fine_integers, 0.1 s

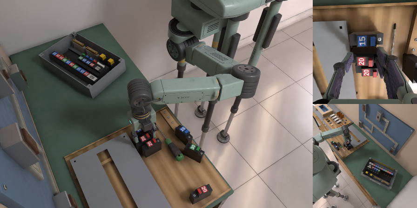R 578 243 86, 0 0 -100, -100 7 0, 52. Base. Camera 792 680 923, -32 -51 -80, -84 54 -1
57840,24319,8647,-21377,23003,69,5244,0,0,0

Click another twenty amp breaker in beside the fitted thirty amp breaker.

57838,24315,8647,-21375,23015,65,3014,-1,0,0
